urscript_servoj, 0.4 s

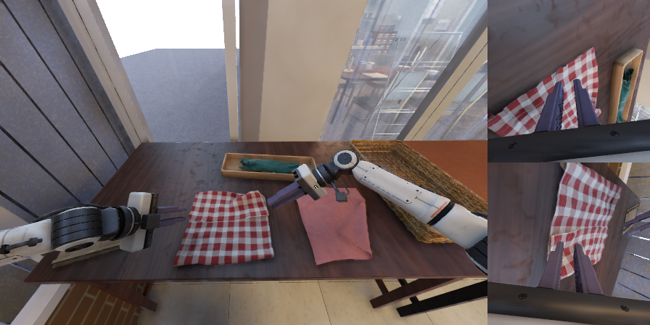R joints 55 43 -62 80 112 -69 18, 496 -103 66, -8 76 -65, -3 65 76, 18. L joints 60 75 -86 132 40 -42 -26, 451 203 71, 57 -35 -74, 77 -6 63, 18. Torso joints 359. Base. Head 0 40. Camera 155 0 537, 77 0 -64, 0 -100 0
servoj([0.9619, 0.7505, -1.0902, 1.4013, 1.9586, -1.2067, 0.3116]) # right
rq_move(219) # right
servoj([1.0558, 1.3028, -1.4965, 2.3025, 0.6912, -0.7359, -0.4605]) # left
rq_move(219) # left
set_torso([0.359])
set_base([0.000, 0.000, 0.0000])
set_head([-0.0017, 0.6985])

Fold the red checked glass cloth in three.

servoj([1.1241, 0.7247, -1.2260, 1.6203, 1.6932, -1.3337, 0.0961]) # right
servoj([1.2694, 1.2180, -1.5043, 2.1824, 1.3304, -1.0056, -1.0070]) # left
set_head([-0.0017, 0.6964])
